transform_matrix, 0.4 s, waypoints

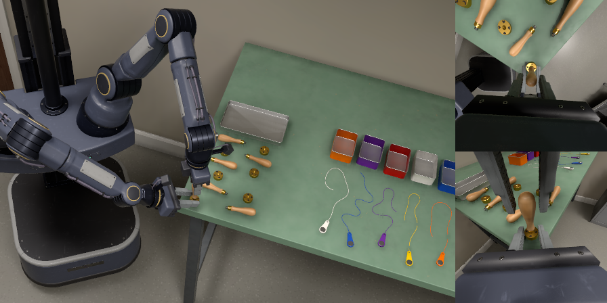R 441 338 18, -2 88 -47, 100 2 0, 29. L 440 343 87, 0 0 -100, 100 -4 0, 33. Camera 1443 -24 1693, -55 25 -80, 30 95 9
right matrix: -0.009 1.000 -0.019 0.441 0.468 0.021 0.883 0.338 0.883 -0.001 -0.468 0.018; gripper: 0.029
left matrix: 0.038 0.999 0.001 0.440 0.999 -0.038 -0.004 0.343 -0.004 0.001 -1.000 0.087; gripper: 0.033

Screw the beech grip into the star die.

right matrix: -0.010 1.000 -0.017 0.442 0.471 0.020 0.882 0.338 0.882 0.001 -0.471 0.017; gripper: 0.000
left matrix: -0.776 0.630 0.003 0.440 0.630 0.776 -0.004 0.344 -0.005 -0.001 -1.000 0.086
